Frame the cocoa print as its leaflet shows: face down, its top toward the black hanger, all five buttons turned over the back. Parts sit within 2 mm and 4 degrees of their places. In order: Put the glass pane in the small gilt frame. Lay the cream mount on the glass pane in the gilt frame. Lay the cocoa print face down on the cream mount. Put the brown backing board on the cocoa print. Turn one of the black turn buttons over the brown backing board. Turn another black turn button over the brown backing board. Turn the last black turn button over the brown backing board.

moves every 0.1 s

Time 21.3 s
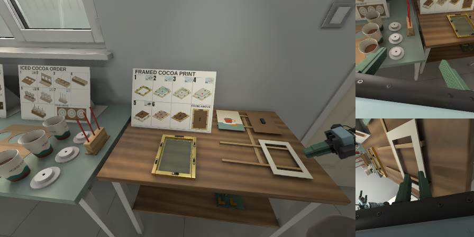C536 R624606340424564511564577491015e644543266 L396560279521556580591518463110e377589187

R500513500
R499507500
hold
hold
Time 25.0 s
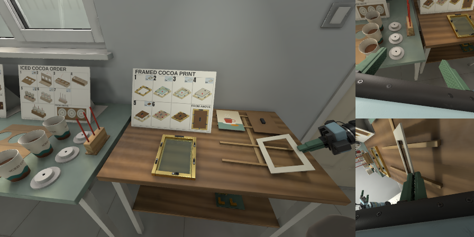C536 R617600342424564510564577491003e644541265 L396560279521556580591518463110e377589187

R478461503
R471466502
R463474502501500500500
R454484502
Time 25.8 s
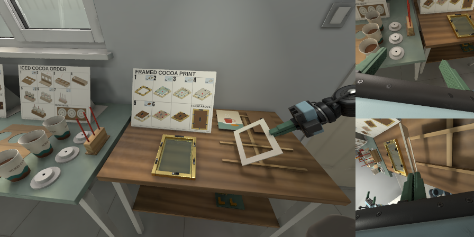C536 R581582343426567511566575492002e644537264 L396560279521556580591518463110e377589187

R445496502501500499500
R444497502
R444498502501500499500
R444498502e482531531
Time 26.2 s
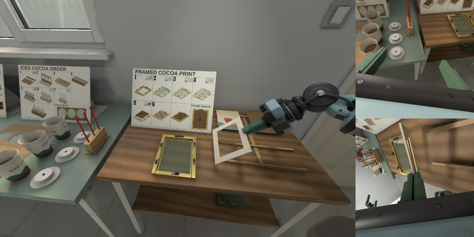C536 R560581344427568511567573493002e640549274 L396560279521556580591518463110e377589187

R444499502501499499500
R445499502
R445501501501500499500
R444501501501500499500
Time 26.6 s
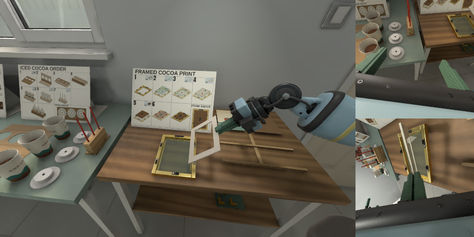C536 R537581345428569511569572494002e629561288 L396560279521556580591518463110e377589187

R446502501501500499500
R453506501501500499500
R462509501501500499500
R476510500
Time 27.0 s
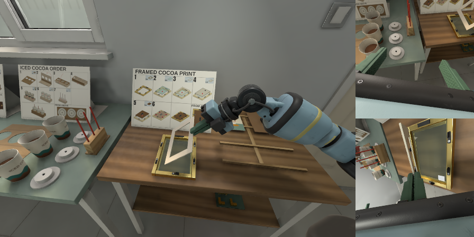C536 R513583345430570512570571496002e614568300 L396560279521556580591518463110e377589187

R488509500
R496505500
hold
hold
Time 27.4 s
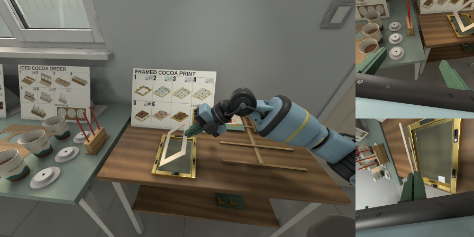C536 R510586345430570513571571496002e612570301 L396560279521556580591518463110e377589187

R497505500
R494509500
R494509500
R496506499
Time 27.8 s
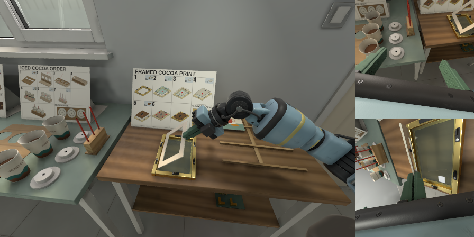C536 R508589345430570513570571496002e610571301 L396560279521556580591518463110e377589187

R498504498
R499503497
R500503499499500500500
R500504501498500500500
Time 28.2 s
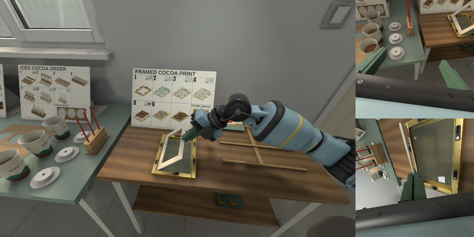C536 R507590345430570512571571495002e610572301 L396560279521556580591518463110e377589187

R500506502496500500500
R501508502496500500500
R506512501497500500500
R511518499
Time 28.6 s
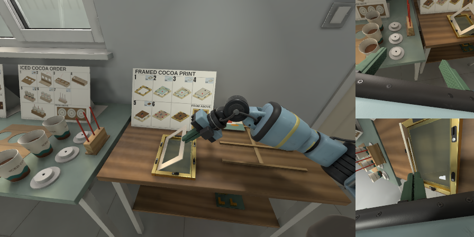C536 R508594346430571509570571491002e610573301 L396560279521556580591518463110e377589187

R513524498
R512527498
R509525498e507502493
R506521499
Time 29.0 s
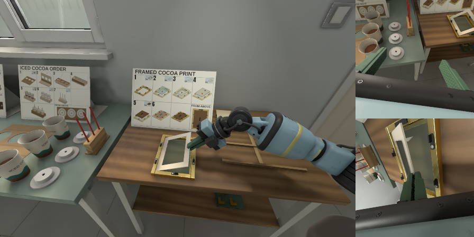C536 R513604345429570509570571491003e614575297 L396560279521556580591518463110e377589187

R504516499
R502513499
R501508499
hold
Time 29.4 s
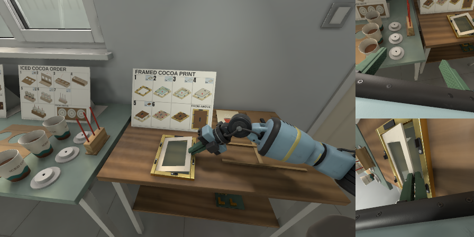C536 R514609345430571509570571491004e615576295 L396561279521556580591518463110e377590187

hold
hold
R500500500500499500511
hold
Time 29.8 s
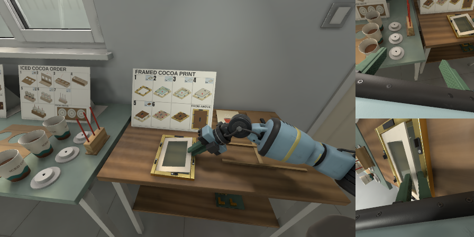C536 R514609345430570508570571492015e615576295 L396561279521556580591518463110e377590187

hold
hold
R500499500
R501499500
R505496500
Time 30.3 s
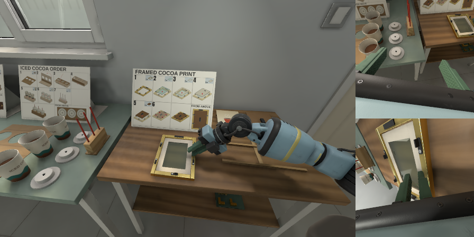C536 R515609345430571508570571492015e615576295 L396561279521556580591518463110e377590187

R509491499
R512486499
R513482499
R514483501500503500500
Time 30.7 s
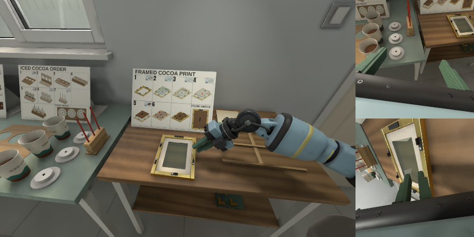C536 R520602344430571509570571492015e619573294 L396561279521556580591518463110e377590187

R514490507500509500500
R519496515500517501500
R527497523501525501500
R534496527502530501500
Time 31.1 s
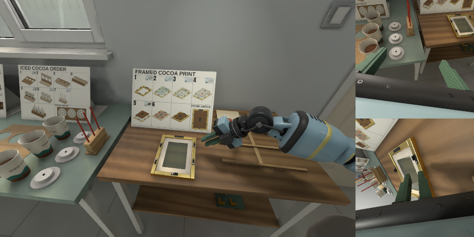C536 R530600352435570530564572472015e625568289 L396561279521556580591518463110e377590187

R537495528502532501500
R537497528501533501500
R538498529501533501500
R539500528502533501500
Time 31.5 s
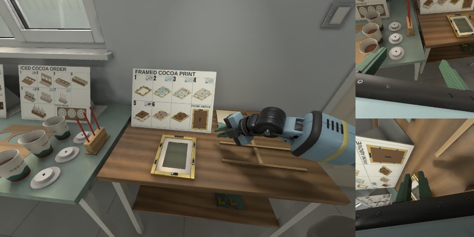C536 R546599364456568559543573447015e631564285 L396561279521556580591518463110e377590187

R540501527502534501500e501500499
R540503526501534501500
R540503526502533501500
R538506525502532500500
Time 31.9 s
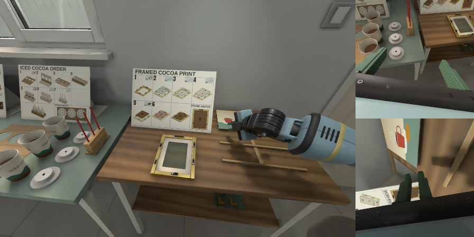C536 R564599376488565575511576436015e630566285 L396560279521556580591518463110e377589187

R535509522501529500500
R527513519501523500500
R517519514500514500500
R509521509500507500500e493508504
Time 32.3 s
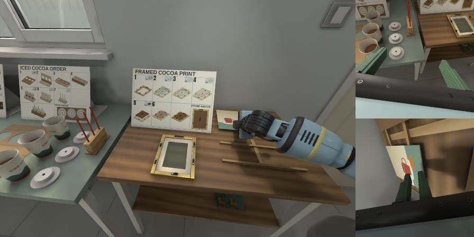C536 R574606383509565576492576436015e625572288 L396560279521556580591518463110e377589187

R504517506500503500500
R501509503
R500504501
hold
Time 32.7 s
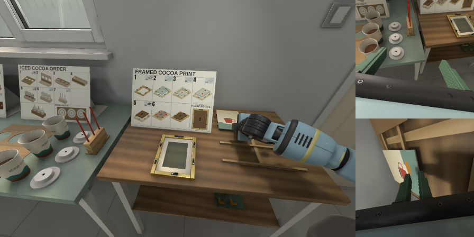C536 R575609384511565576491576436015e624574289 L396560279521556580591518463110e377589187

hold
hold
R500501500500501500500
R501503501
R501505501500501500500
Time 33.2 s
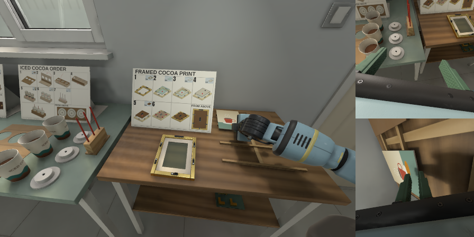C536 R575610385511565576491576436015e623574289 L396560279521556580591518463110e377589187

R501505501
R501505502
R501504502
R500505502
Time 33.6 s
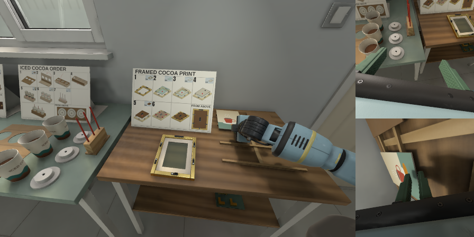C536 R575612385512565575490576436015e623575289 L396560279521556580591518463110e377589187

R500505501
R500505501
R500500500
hold
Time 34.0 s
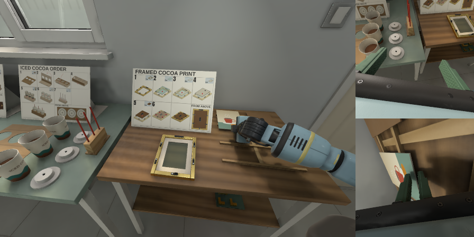C536 R575613385512565576490576436015e622576289 L396560279521556580591518463110e377589187

hold
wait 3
R500500501
R500500503
R501500505
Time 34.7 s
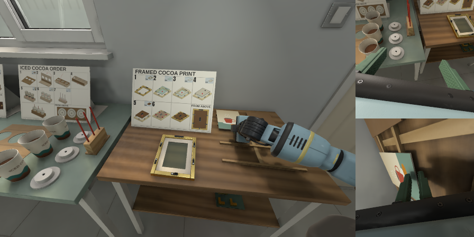C536 R575613386512565575490576436015e622576289 L396560279521556580591518463110e377589187

R501502504
R501504502500500500485
R500505501
hold
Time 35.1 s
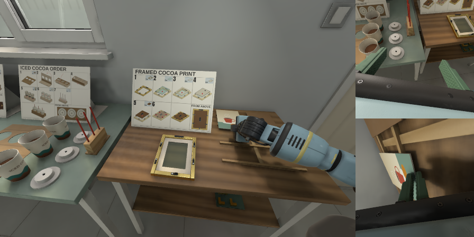C536 R575613387512564576490577437007e622576289 L396560279521556580591518463110e377589187

hold
hold
hold
R501499501499500500500
R501495501
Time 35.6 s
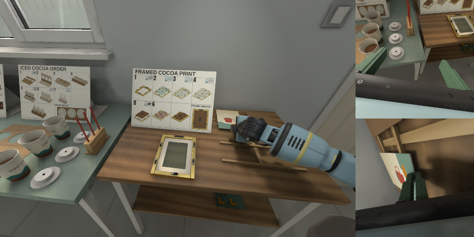C536 R575613387512564576490577437003e622576289 L396560279521556580591518463110e377589187

R501488502
R500481504
R500486502
hold
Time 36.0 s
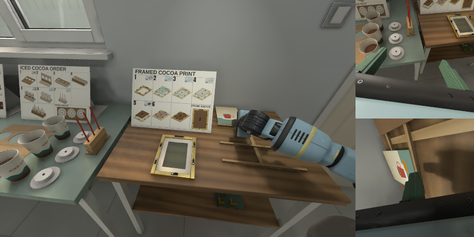C536 R575607388512564576490577436000e622575290 L396560279521556580591518463110e377589187

hold
R500499508
R500497517
R499495526
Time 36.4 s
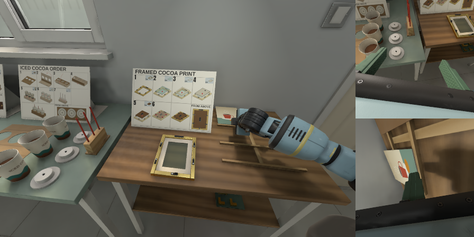C536 R575607392512565576490576436000e620575292 L396560279521556580591518463110e377589187

R499495532
R499498533
R499501532
R500504531
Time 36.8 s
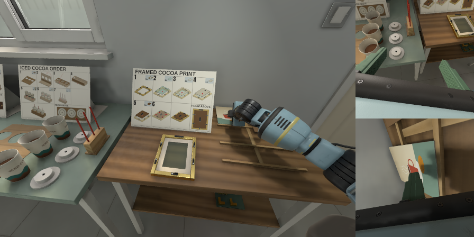C536 R575606405511565575490576436000e610577299 L396560279521556580591518463110e377589187

R500505528
R500505522
R500503516
R500502509
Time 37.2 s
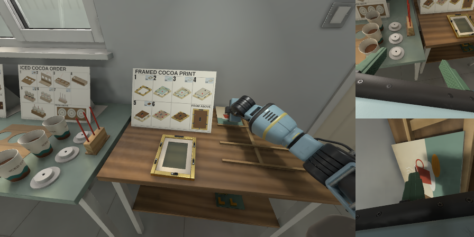C536 R575608415511565575490576436000e601577304 L396560279521556580591518463110e377589187

hold
hold
hold
R500500500
R500502500
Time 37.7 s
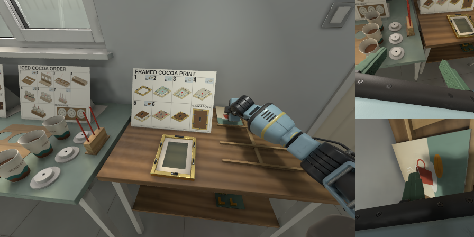C536 R575608416511565575490576436000e601577304 L396560279521556580591518463110e377589187

R500504500
R500505500
R500504500
R500505500
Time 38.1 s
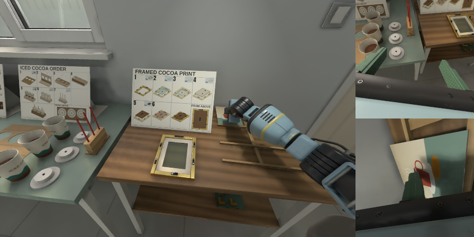C536 R575610416511565575490576436000e600578304 L396560279521556580591518463110e377589187

R500505500
R500505500
R500504500
R500500500
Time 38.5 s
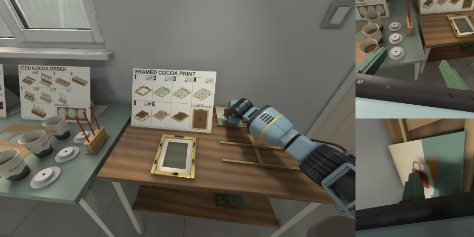C536 R575611416511564576490577437000e600578304 L396560279521556580591518463110e377589187

hold
hold
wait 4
R500501498
R499501494
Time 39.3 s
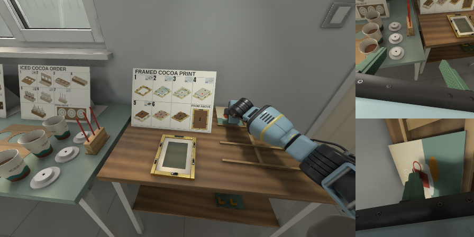C536 R575611416511565576490576436000e600578304 L396560279521556580591518463110e377589187

R499502490
R498502487
R498502486
R498502485
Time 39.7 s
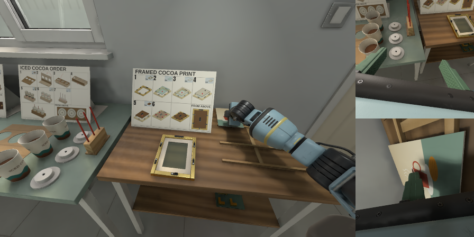C536 R574611411511564576490577437000e604579301 L396560279521556580591518463110e377589187

R498503485
R498503485
R498503485
R498503485
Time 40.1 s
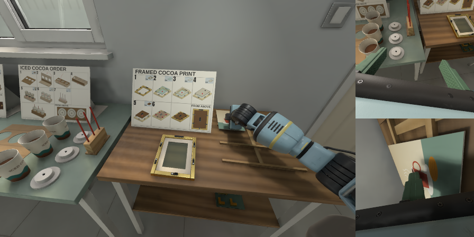C536 R573611405511564576490577437000e609580298 L396560279521556580591518463110e377589187

R499503487
R499503490
R499503494
hold
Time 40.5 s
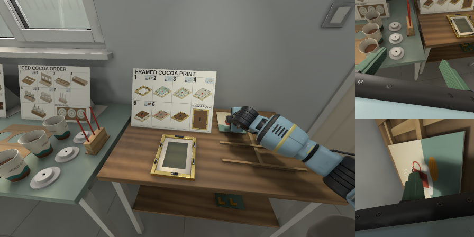C536 R573611401512564576490577437000e611580296 L396560279521556580591518463110e377589187

hold
R500499499499500500515
R500495498
R500489492501500500500
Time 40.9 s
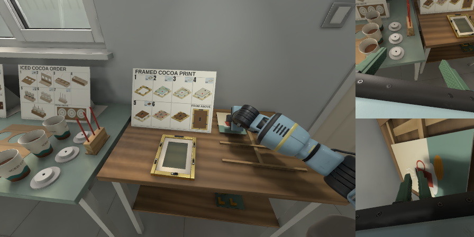C536 R573609400512564576490577437015e612580296 L396560279521556580591518463110e377589187

R501488483502499499500
R502484475503499499500
R502486469504499500500
R502488467504499500500
